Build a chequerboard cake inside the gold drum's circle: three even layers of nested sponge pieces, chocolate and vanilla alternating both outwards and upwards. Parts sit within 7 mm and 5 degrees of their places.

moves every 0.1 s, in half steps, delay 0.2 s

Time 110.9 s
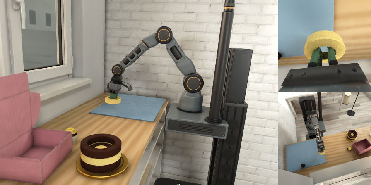C512 R465587584484599503484500401018e538485572

R506492388500478500500
R507490386500478500500
R504490387500476500500
R503490386498476499500
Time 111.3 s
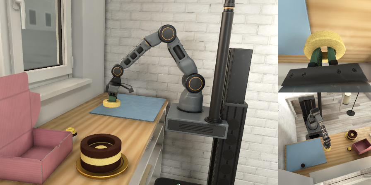C512 R466585560484599500501501400018e539484563

R504492387498476499500
R504492387498478499500
R504492387499478502500
R504492387500478500500
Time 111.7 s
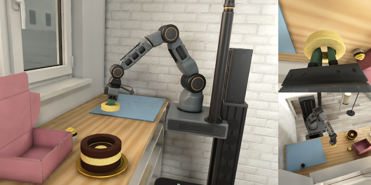C512 R466583536485599498518500402018e539485554

R504490387500476500500
R504490387498476499500
R504492387497476501500
R504492387499478502500
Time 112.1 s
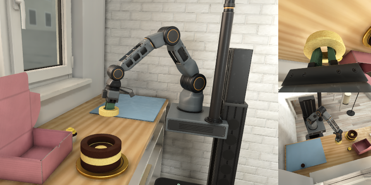C512 R467582511485599495534501406018e538489544

R504492387500478500500
R504492387498476499500
R504492387498476499500
R504492387500478500500
